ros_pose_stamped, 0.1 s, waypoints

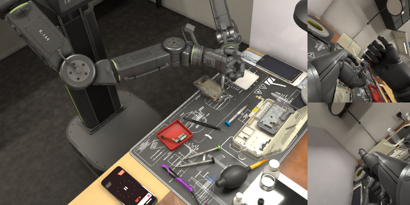R 566 206 159, 40 91 -5, 92 -40 0, 0, tips 46 84 65, 19 39 47, 4 38 45, -11 35 39, -24 37 53. L 545 155 88, 10 -99 0, -99 -10 0, 13, tips 14 -22 91, 14 -57 91, 5 -36 62, -8 -34 56, -18 -33 50. Base. Camera 937 -415 763, -53 39 -75, 69 72 -11
right_pose: {position: {x: 0.5659, y: 0.2062, z: 0.1588}, orientation: {x: -0.606, y: -0.398, z: -0.577, w: 0.376}}
right_gripper: {position: 0.0000}
right_thumb: {thumb_x: 0.0456, thumb_y: 0.0842, thumb_z: 0.0652}
right_index: {index_x: 0.0193, index_y: 0.0391, index_z: 0.0473}
right_middle: {middle_x: 0.0040, middle_y: 0.0376, middle_z: 0.0448}
right_ring: {ring_x: -0.0109, ring_y: 0.0353, ring_z: 0.0392}
right_little: {little_x: -0.0238, little_y: 0.0366, little_z: 0.0531}
left_pose: {position: {x: 0.5449, y: 0.1554, z: 0.0879}, orientation: {x: 0.525, y: -0.474, z: 0.525, w: 0.474}}
left_gripper: {position: 0.0126}
left_thumb: {thumb_x: 0.0141, thumb_y: -0.0217, thumb_z: 0.0908}
left_index: {index_x: 0.0143, index_y: -0.0574, index_z: 0.0914}
left_middle: {middle_x: 0.0052, middle_y: -0.0364, middle_z: 0.0625}
left_ring: {ring_x: -0.0080, ring_y: -0.0339, ring_z: 0.0557}
left_little: {little_x: -0.0176, little_y: -0.0327, little_z: 0.0499}
base: {forward: 0.0000, left: 0.0000, turn_left: 0.000}

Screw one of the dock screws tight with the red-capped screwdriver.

right_pose: {position: {x: 0.5655, y: 0.2065, z: 0.1595}, orientation: {x: -0.607, y: -0.397, z: -0.579, w: 0.373}}
right_thumb: {thumb_x: 0.0457, thumb_y: 0.0843, thumb_z: 0.0652}
right_index: {index_x: 0.0199, index_y: 0.0411, index_z: 0.0472}
right_middle: {middle_x: 0.0040, middle_y: 0.0397, middle_z: 0.0444}
right_ring: {ring_x: -0.0110, ring_y: 0.0366, ring_z: 0.0386}
right_little: {little_x: -0.0241, little_y: 0.0375, little_z: 0.0528}
left_pose: {position: {x: 0.5805, y: 0.1818, z: 0.0888}, orientation: {x: 0.602, y: -0.372, z: 0.601, w: 0.372}}
left_gripper: {position: 0.0124}
left_thumb: {thumb_x: 0.0140, thumb_y: -0.0218, thumb_z: 0.0908}
left_index: {index_x: 0.0145, index_y: -0.0579, index_z: 0.0919}
left_middle: {middle_x: 0.0052, middle_y: -0.0362, middle_z: 0.0619}
left_ring: {ring_x: -0.0081, ring_y: -0.0343, ring_z: 0.0543}
left_little: {little_x: -0.0174, little_y: -0.0327, little_z: 0.0500}
base: {forward: -0.0002, left: -0.0001, turn_left: 0.000}
